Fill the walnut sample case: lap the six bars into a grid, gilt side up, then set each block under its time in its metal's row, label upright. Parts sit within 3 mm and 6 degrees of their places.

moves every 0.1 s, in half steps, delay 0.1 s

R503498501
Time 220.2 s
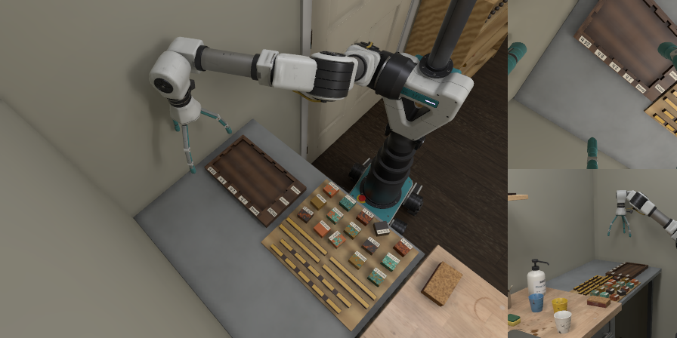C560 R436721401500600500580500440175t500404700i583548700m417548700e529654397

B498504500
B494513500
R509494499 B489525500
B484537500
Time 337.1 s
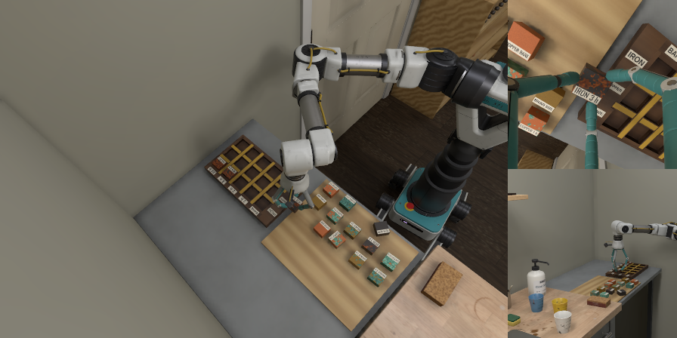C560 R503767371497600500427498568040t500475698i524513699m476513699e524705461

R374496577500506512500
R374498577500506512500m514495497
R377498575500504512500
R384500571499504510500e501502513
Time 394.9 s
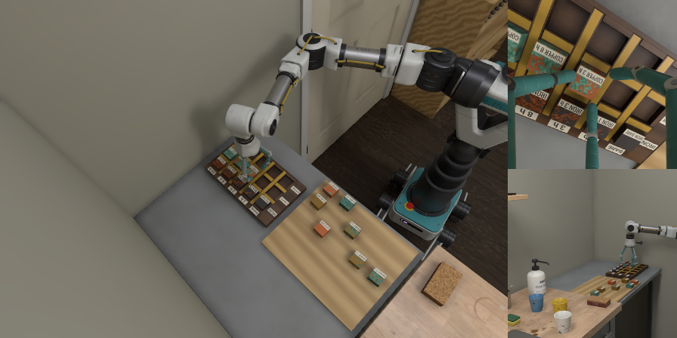C560 R472773405501600499569498427050t500470699i528515699m472515699e527711479

R634472463501502502500t500499500e508494523
R647486462501502502500t500499500e507498522
R650494460e504498514
R651496461502504499500m499500500
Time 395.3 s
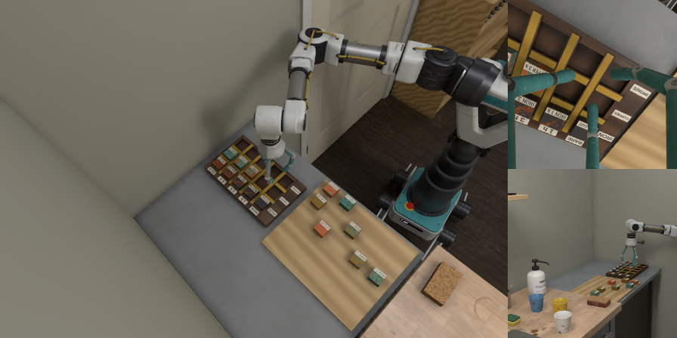C560 R493769399500600499568500427051t500468699i528516699m473516699e528709483

R651498461
R649496458t500499500
R644498461501502497500
R632498464
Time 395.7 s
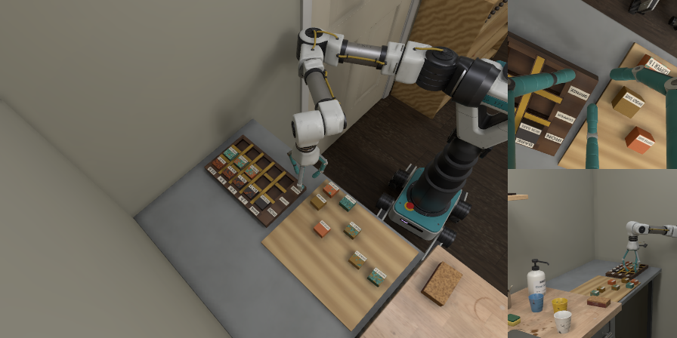C560 R518769392499600500567500425052t500468699i528516699m472516699e528709483

R612498470
R586498478500502500500
R553498487
R527498494
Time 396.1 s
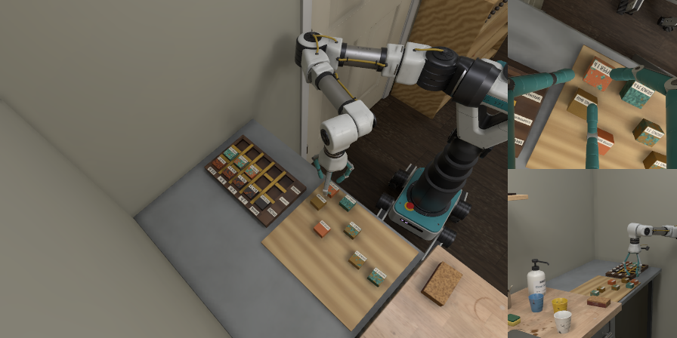C560 R536769387499600500566501425052t500468699i528516699m472516699e526708477

hold
hold
hold
R503520501t500498500i502501500m498501500
R502540503e503508512
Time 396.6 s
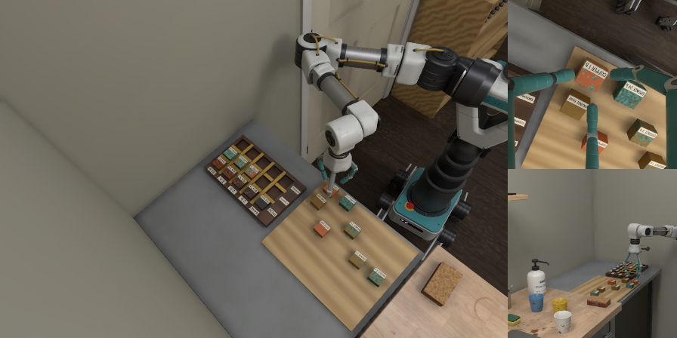C560 R538769386500600500566500425052t500467699i528516699m472516699e526708476

R502546503
R501538502
R503528501
R503520501
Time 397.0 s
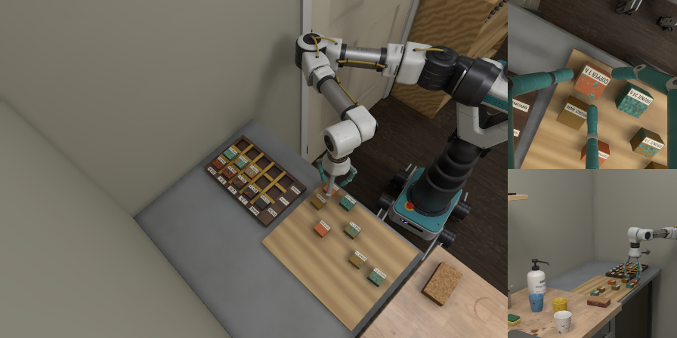C560 R538776386500600500566500425056t500466699i530517699m470517699e526709477

hold
hold
hold
Rt500502500i498499500m502499500
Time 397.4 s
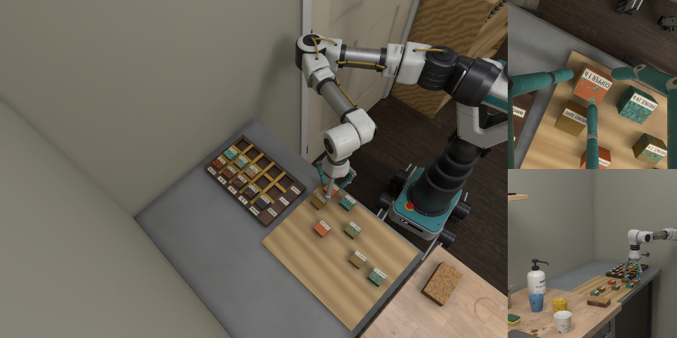C560 R538778386500600500566500425056t500466699i530517699m470517699e526710477

Rt500508500i493496500m507496500
Rt500502500i499500500m501500500
Rt500504499i493496499m506497499
Rt500508498i488493497m511494497
Rt500511497i485491496m515491496
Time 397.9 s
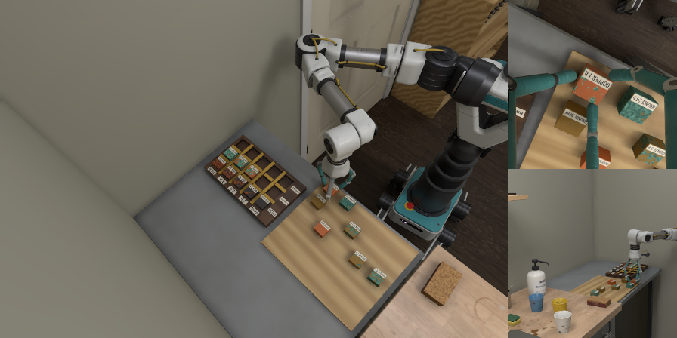C560 R538778386500600500566500425047t500470699i526515699m474515699e526710477

Rt500508498
hold
R503494501i486495496m514496497
R503474501
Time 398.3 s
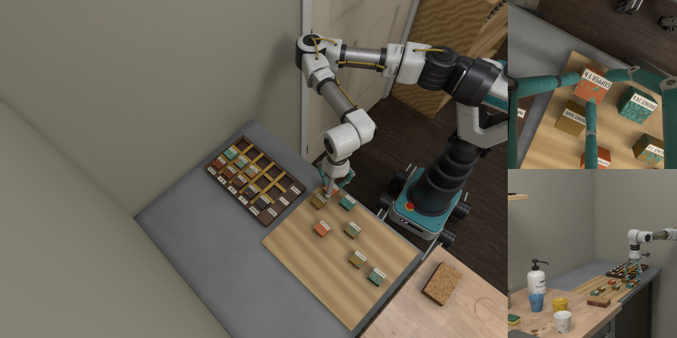C560 R538778386500600500566500425039t500476697i524512699m476512698e526710477

R498450501t500505499
R467434505500498496500
R433432510500498493500
R394450516499498491500i485495496
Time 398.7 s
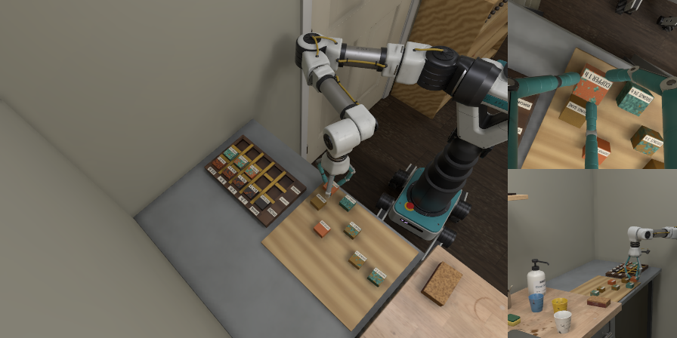C560 R536772387500600500566500425039t500476697i524512699m476512699e526709477

R373468521501498490500m515496496
R364486522501496490500i485496496
R359494522500496493500m515497496e497498492
R359498522500496493500e495494482
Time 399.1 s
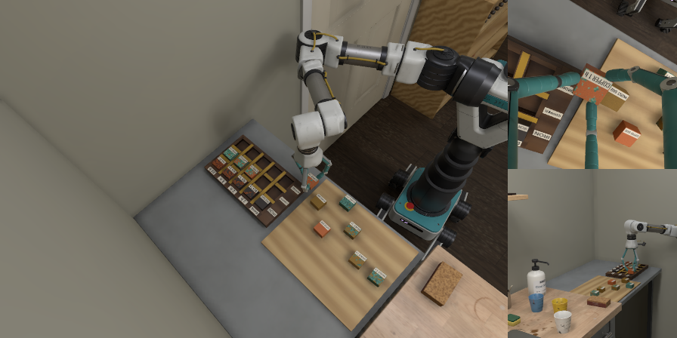C560 R517766390507600500567495426039t500476697i524512699m476512699e527708479

R360496524500498493500
R367498522500498493500
R380504521500498496500
R405514516501498497500
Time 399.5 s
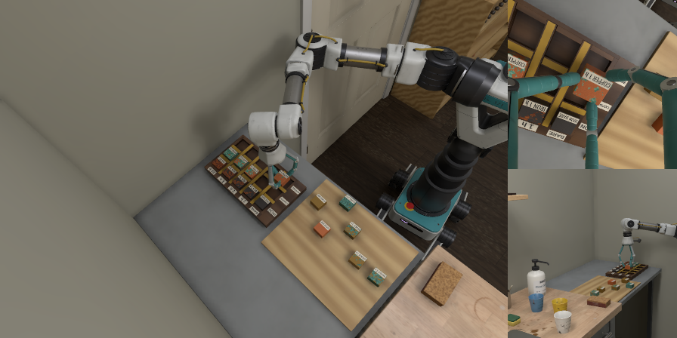C560 R493766394513599500568491427039t500476697i524512699m476513699e526707475

R436520511499498498500m515497496
R467516507t500504500i484496496
hold
Ri485497496
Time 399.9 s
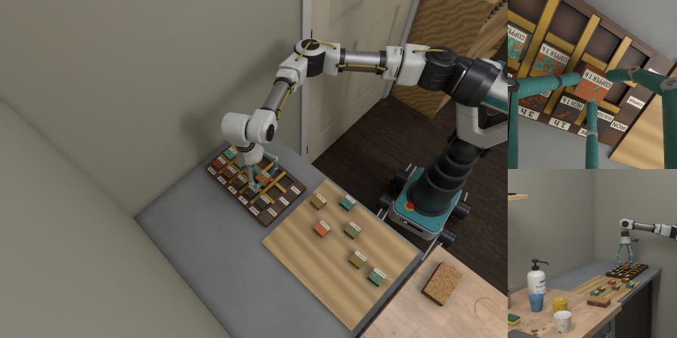C560 R479769396516599500568489428039t500476698i524512699m476513699e525708469

R503496501
Rm516497496
Ri484496496
R503502501t500503499
R503514501500504500500m515497496
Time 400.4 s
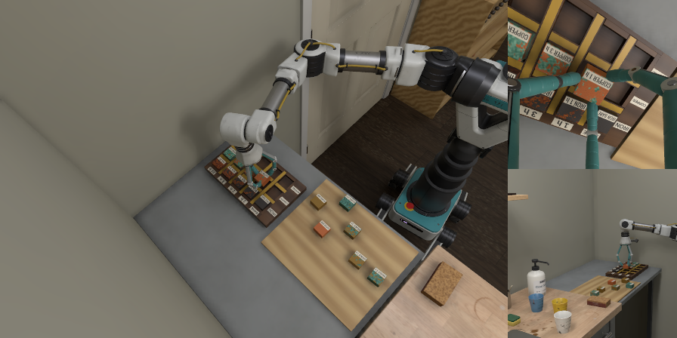C560 R479770396515599500568489428039t500477698i524513699m476514699e525708469

R501520502i485497496
R500520500
R500514500i484497496m516497496
R496506500
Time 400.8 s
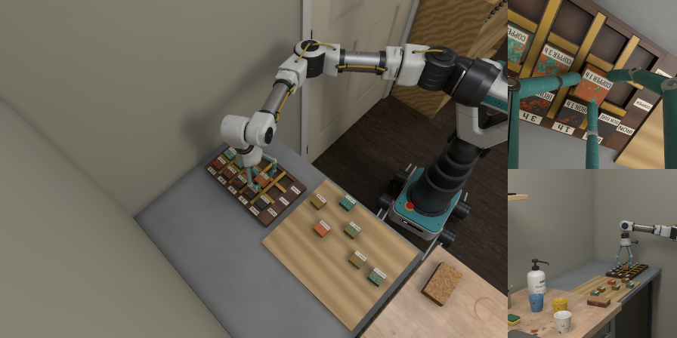C560 R478773396515599499567489427039t500477698i524513699m476514699e525709469

R496502500
R498502501499500503500m515497496
R504506500500500507500
R513508501501500516500
